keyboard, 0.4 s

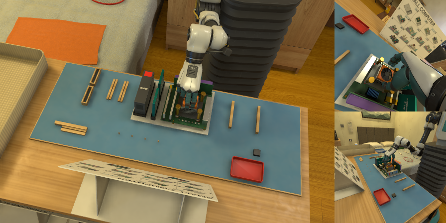R 135 1004 732, 0 100 -2, -20 -2 -98, 59, tips 15 10 124, 24 84 125, 7 84 126, -10 40 66, -21 39 59. Base. Camera 1113, 4 83 55, 100 -5 0

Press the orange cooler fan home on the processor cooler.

> r4 x2 thumb 0 3 0 index 0 -3 0 middle 0 -2 0
